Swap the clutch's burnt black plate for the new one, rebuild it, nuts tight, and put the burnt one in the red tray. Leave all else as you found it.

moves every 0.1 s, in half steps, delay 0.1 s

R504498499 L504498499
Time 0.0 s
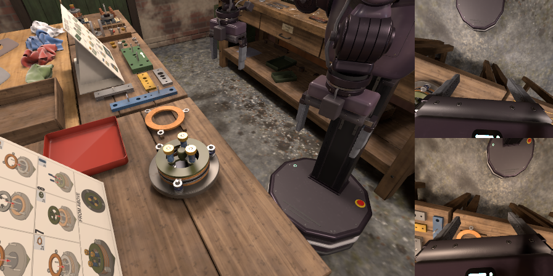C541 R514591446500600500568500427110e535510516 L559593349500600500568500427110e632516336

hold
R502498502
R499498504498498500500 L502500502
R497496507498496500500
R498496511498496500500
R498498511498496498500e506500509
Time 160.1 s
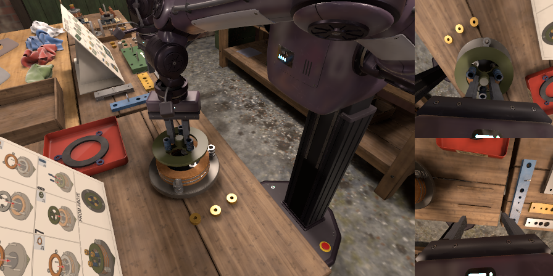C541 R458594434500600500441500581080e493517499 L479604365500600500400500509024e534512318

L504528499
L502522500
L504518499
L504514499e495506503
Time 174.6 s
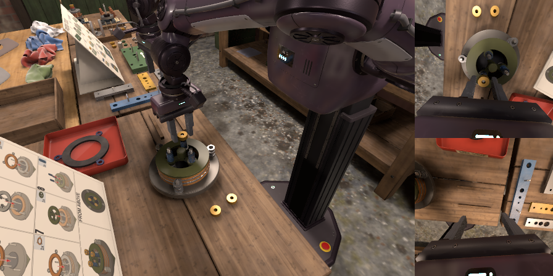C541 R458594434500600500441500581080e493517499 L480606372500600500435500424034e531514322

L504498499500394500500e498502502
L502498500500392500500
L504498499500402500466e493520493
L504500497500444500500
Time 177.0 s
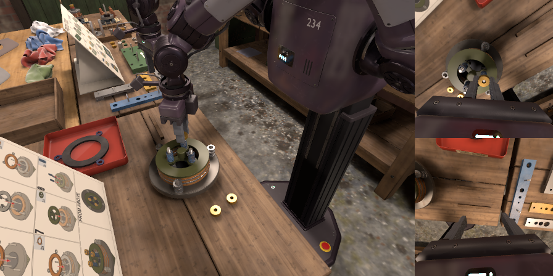C541 R458594434500600500441500581080e493517498 L480606372500600500554500584024e540495339

L500500500500608502500e496506499
L502500500500608500500e495506497
L502500500500606500500e496504499
L502500500500606500500e496502503
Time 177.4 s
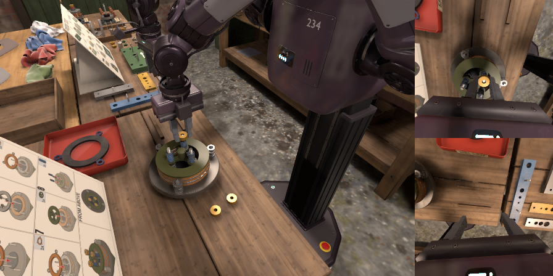C541 R458594434500600500441500581080e493517498 L480606372500600500598500517024e539496338

L502500500500606500500e497500505
L502500500502606500500e496502501
L502500500500608500500e496504501
L502500500500608500500
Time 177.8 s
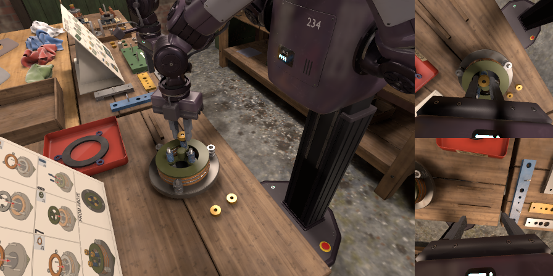C541 R458594434500600500441500581080e493517499 L480606372500600499585500448024e539495339

L502500500500600500500e504494518
L504500499500560500500
L504500499500520500500
hold
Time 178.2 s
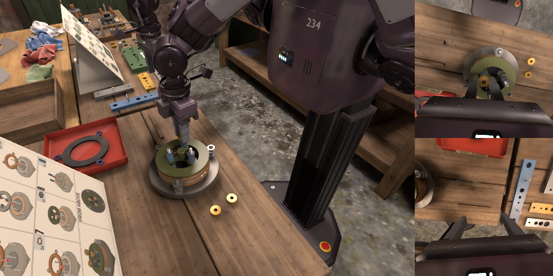C541 R458594434500600500441500581080e493517499 L480606372500600500551500414024e541494341

hold
L504500499500496500514
L504500499500484500510
L504500499500448500500
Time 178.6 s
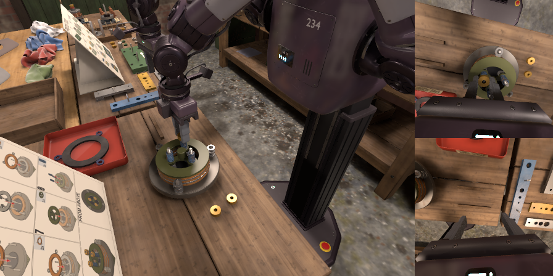C541 R458594434500600500441500581080e493517499 L480606372500600500556500417024e540494340

L504500499500412500500
L502498500500396500500
L502498498500394500500
L502498498500394502500
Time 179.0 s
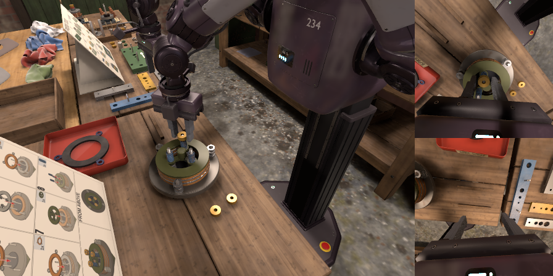C541 R458594434500600500441500581080e493517499 L480606372500600500597500477034e537499334

L502498500500392502500
L504498499500392500500
L504500499500394500500e486524482
L502500500500394500500
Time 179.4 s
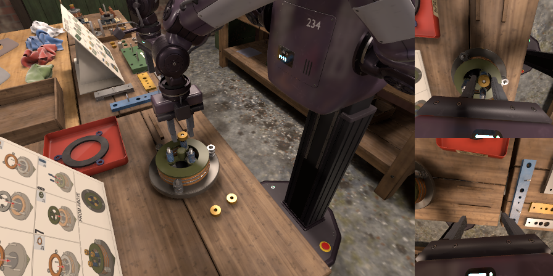C541 R458594434500600500441500581080e493517499 L480606372500600500576500564034e535504328

L504498499500394500500
L502498500500394500500
L502500500500394500500
L504500499500394500500
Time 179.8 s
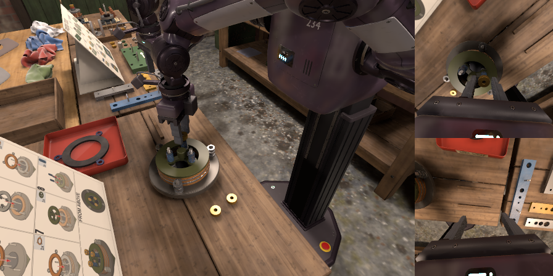C541 R458594434500600500441500581080e493517499 L480606372500600500515500599034e532511323

L504498499500392500500e490524490
L504498499500392500500
L502500500498394500500e494510501
L502500500498394500500e497500507
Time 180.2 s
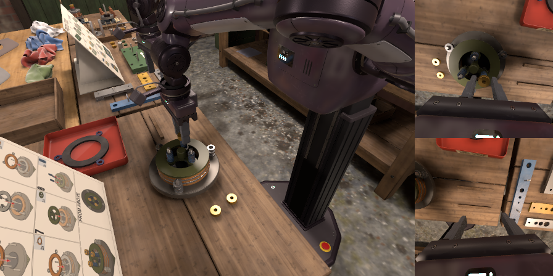C541 R458594434500600500441500581080e493517499 L480606372500600500429500571034e531515321

L502498500500394500500e499498504
L504498499500394500500e498504500
L504498499500392500500e498502502
L504500499500392500500e499498504
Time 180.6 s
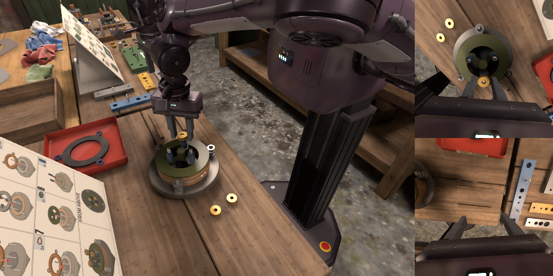C541 R458594434500600500441500581080e493517499 L480606372500600500400500506034e531515321

L504500499500394500500e498500502
L504498499500394500500e498502502
L502498500500394500500e498504500
L502498500500394500500e499498504
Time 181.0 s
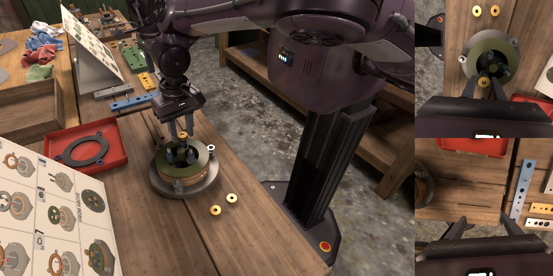C541 R458594434500600500441500581080e493517499 L480606372500600500435500424034e531515321

L504500499500392500500e496504501
L504500499500392500500
L502498498500402500466e496510499
L502498498500444500500e502492508
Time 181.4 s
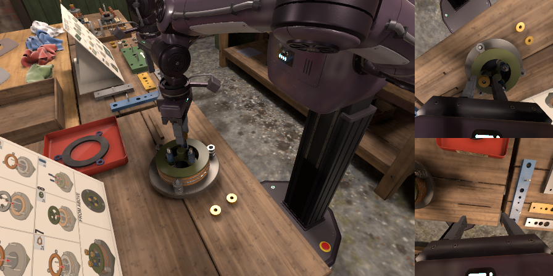C541 R458594434500600500441500581080e493517499 L480606372500600500504500400034e530516321

L504498499500494502500
L504500501500548502500
L504500499500588500500e505480515
L504500499500606500500
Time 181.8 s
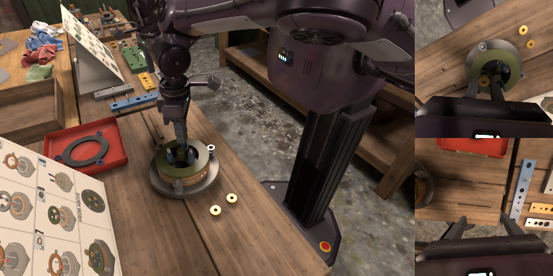C541 R458594434500600500441500581080e493517499 L480606372500600500471500404026e531513322

L504500499500608500500
L504500497500606500500e507474523
L504500497498606500500
L504500497498606500500
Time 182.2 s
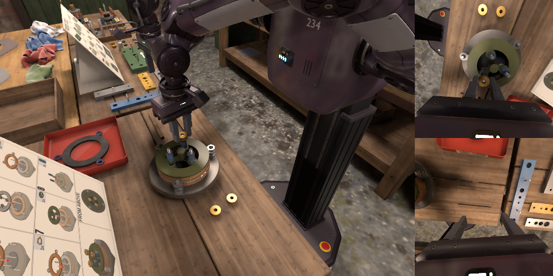C541 R458594434500600500441500581080e493517499 L480606372500600500410500457026e534507326

L504500497500606500500e509474527
L504500497500608500500
L502500498498606500500
L502500498498606500500
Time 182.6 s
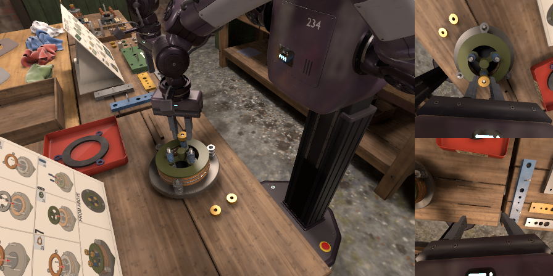C541 R458594434500600500441500581080e493517498 L480606372500600500407500537026e536501331

L502500498500606500500e513476532
L502500498500608500500
L502500498500608502500
L502500498500606502500e503494514
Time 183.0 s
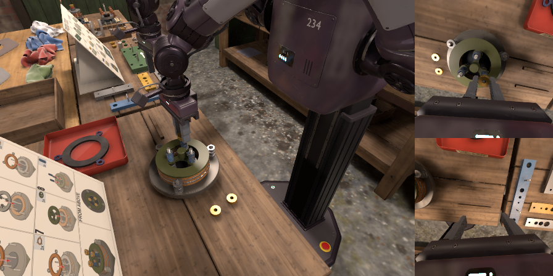C541 R458594434500600500441500581080e493517498 L480606372500600500465500594026e539496338

L502500498500606502500e497502505
L500500498500606500500e496504499
L500500498500608500500e494506501
L500500500500608502500e496502503
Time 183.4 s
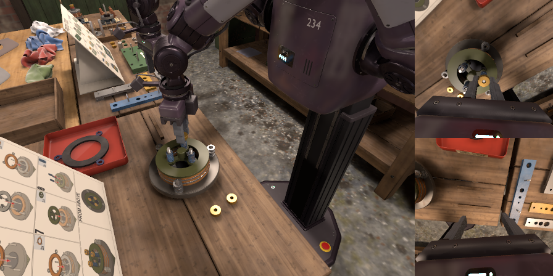C541 R458594434500600500441500581080e493517498 L480606372501600500545500589026e539496338

L500500500500606502500e498500502
L502500500500606502500e496504501
L502500500500606500500e496504501
L502500500500608500500e496502503
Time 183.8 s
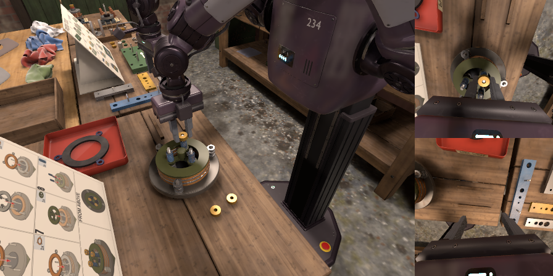C541 R458594434500600500441500581080e493517498 L480606372500600500598500518026e539496338

L502500500500608500500e497502505
L502500500500606500500e496504501
L502500500500606500500e496504501
L502500500500608500500
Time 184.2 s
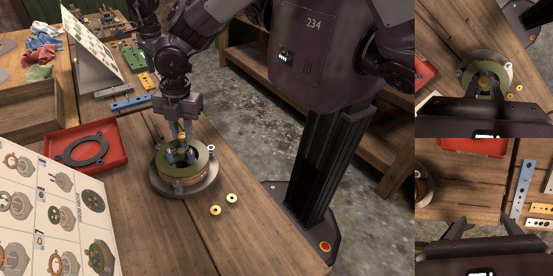C541 R458594434500600500441500581080e493517499 L480606372500600500585500448025e539495339

L502500500500600500500e504492520
L504500499500560500500
L504500499500520500500
hold
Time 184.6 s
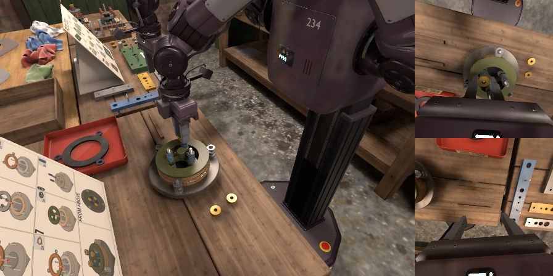C541 R458594434500600500441500581080e493517499 L480606372500600500551500414025e540494341

hold
L504500499500496500514
L504500499500486500509
L504500499500448500500
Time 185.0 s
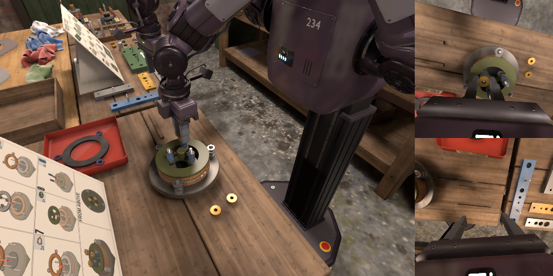C541 R458594434500600500441500581080e493517499 L480606372500600500560500420025e540494341

L504500499500410500500
L504500499502396500500
L502498500500394500500
L502498500500394500500
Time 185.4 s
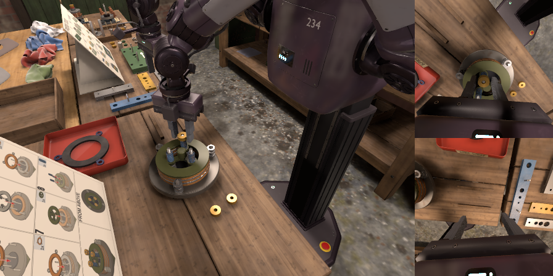C541 R458594434500600500441500581080e493517499 L480606372500600500597500477034e537499334

L502498500500392500500
L502498498500392500500
L504500499500394500500
L504500499500394502500e487524484
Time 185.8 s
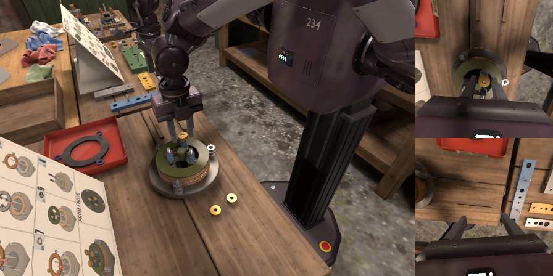C541 R458594434500600500441500581080e493517499 L480607372500600500577500564034e534505328

L504498499498394500500
L502498500500394500500
L502500500500394500500
L504500497500392500500
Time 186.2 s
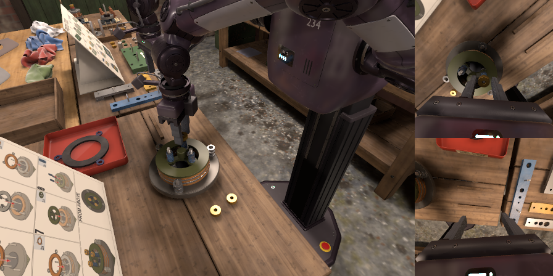C541 R458594434500600500441500581080e493517499 L480606372500600500515500599034e532510324

L504498499500392500500
L502498500500394500500e491524494
L502500500500394500500e496506503
L504500499500394500500e499500504
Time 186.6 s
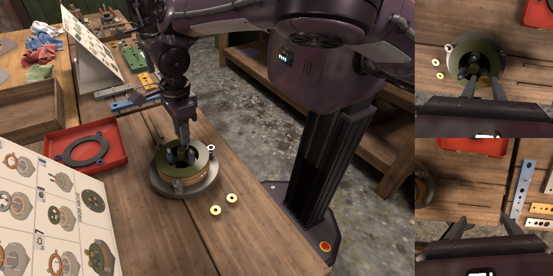C541 R458594434500600500441500581080e493517499 L480606372500600500437500578034e531515321

L504498501498394500500e497500505
L504498499500394500500e496504503
L502500500500394500500e498502502
L504500499500394500500e499498504
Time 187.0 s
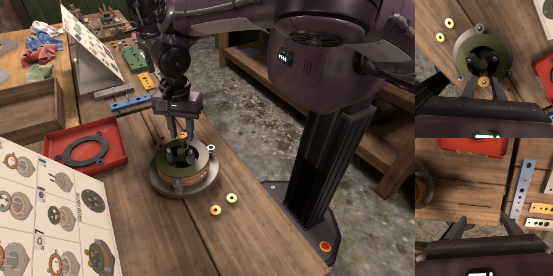C541 R458594434500600500441500581080e493517499 L480607372500600500400500496034e531515321

L504498499500392500500e498502500
L504498499500392500500e498502502
L502498498500394500500e496504503
L502498500500394500500e499498504
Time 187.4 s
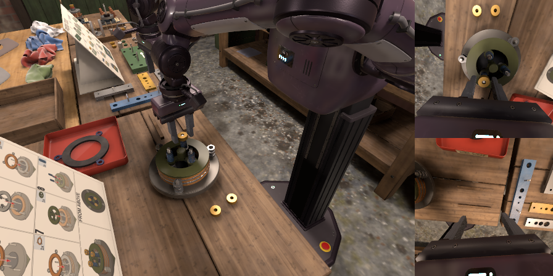C541 R458594434500600500441500581080e493517499 L480606372500600500435500424034e531515321

L502500500500392500500e496506501
L504500499500392500500
L504498499500402500466e495516495
L504498497500444500500
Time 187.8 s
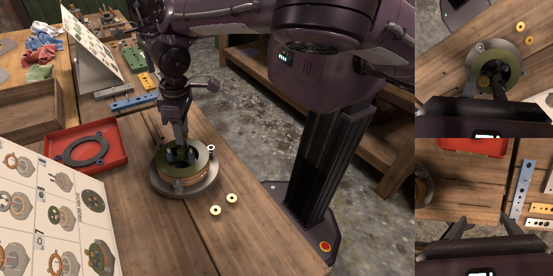C541 R458594434500600500441500581080e493517499 L480606372500600500500500400034e530517320

L504498499500494500500
L502500500500548500500e502486510
L502500500500588502500
L504498499500604502500
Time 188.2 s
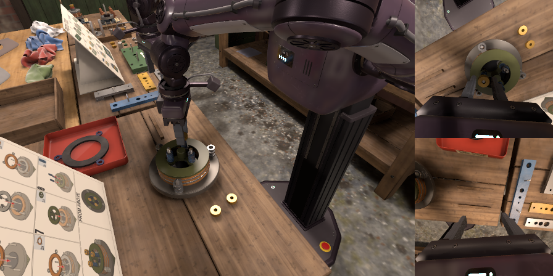C541 R458594434500600500441500581080e493517499 L480607372500600500471500404034e531514322

L504498499500606500500e508474519
L502498500500606500500
L502498500500608500500
L502498498500608500500e509472525
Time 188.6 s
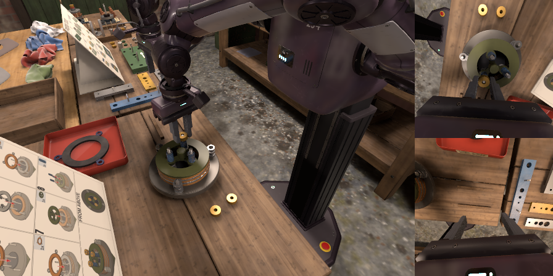C541 R458594434500600500441500581080e493517499 L480607372500600500410500457025e533509325

L502498498500606500500
L502498498498606500500
L502498498498606500500e510474529
L502498498500606500500
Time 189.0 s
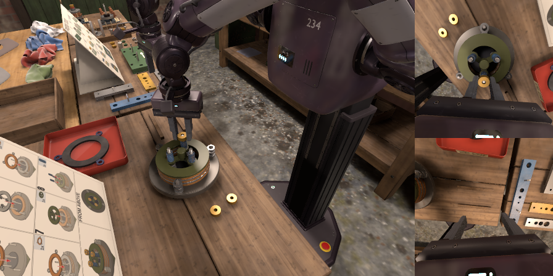C541 R458594434500600500441500581080e493517498 L480607372500600500411500546025e536502330

L502498498500608500500
L502498498500608500500e511476533
L502498498500606502500
L502498498500606502500
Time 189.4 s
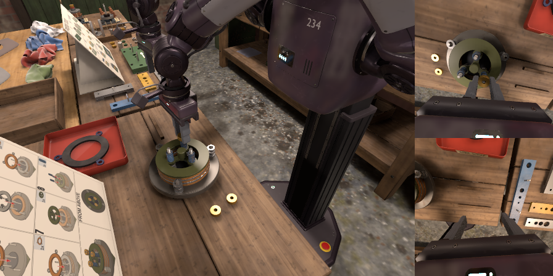C541 R458594434500600500441500581080e493517498 L480607372500600500465500594025e538497336

L502498498500606500500e503494516
L502498500500606500500e499502504
L502498500500606502500e496504499
L502498500500608502500e496502501
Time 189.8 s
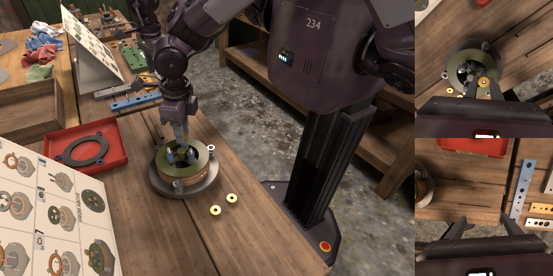C541 R458594434500600500441500581080e493517498 L480607372500600500545500590025e539496338

L502498500500608500500e497502505
L502498500500606500500e499502504
L502498500500606500500e498502500
L502498500500608500500e495506497
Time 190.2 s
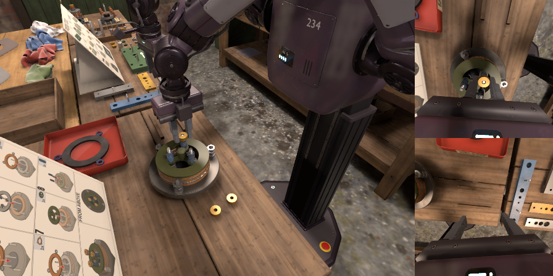C541 R458594434500600500441500581080e493517499 L480607372500600500598500518025e539496338

L502498500500608500500e495504497
L502498500500606500500e496502503
L502498500500606500500e499500504
L502498500500608500500
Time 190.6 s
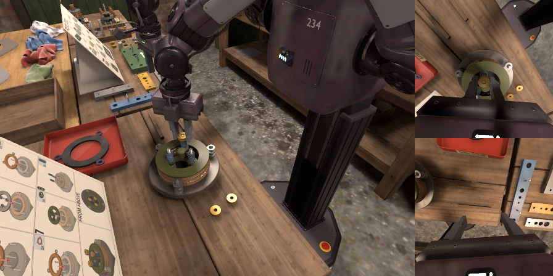C541 R458594434500600500441500581080e493517499 L480607372500600500579500439025e539496338

L502498500500598500514
L502498500500556500509
L502498500500508500500
L502498500500456500500
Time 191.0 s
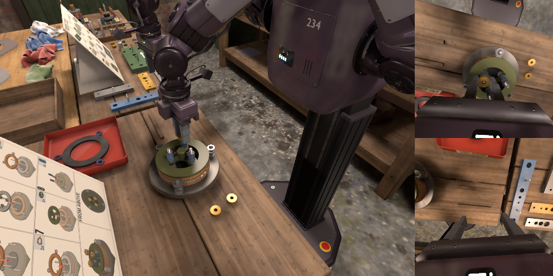C541 R458594434500600500441500581080e493517499 L480607372500600500559500420034e540494342

L504498497500416500500
L504500497500402500500
L504500499500402500500
L504500499500402500500
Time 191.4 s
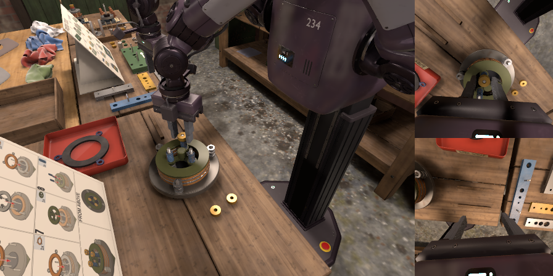C541 R458594434500600500441500581080e493517499 L480607372500600500596500471034e538498335

L504498499500402500500
L504498499500402500500
L502498500500400502500
L504500499500402500500
